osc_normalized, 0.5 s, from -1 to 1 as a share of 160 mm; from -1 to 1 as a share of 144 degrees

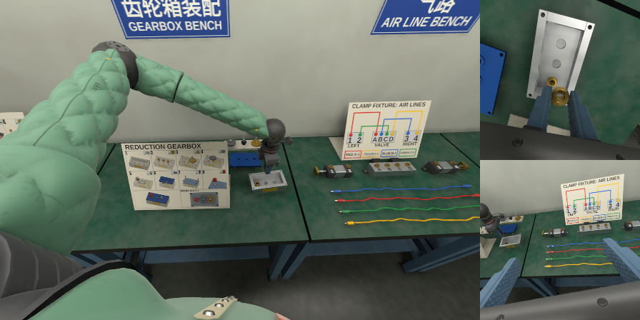R 421 -584 1373, 77 40 -50, 46 -89 1, 110. L 684 56 957, 0 1 -100, -91 -42 0, 23. Base. Head 16 47. Camera 137 17 1595, 65 19 -74, 28 -96 0

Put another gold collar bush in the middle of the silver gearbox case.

[-0.002, 0.004, 0.002, 0.000, 0.000, 0.000, -1.00, 0.048, -0.049, -0.322, -0.001, 0.000, -0.003, 1.00, 0.000, 0.001, 0.000, 0.000, 0.000]
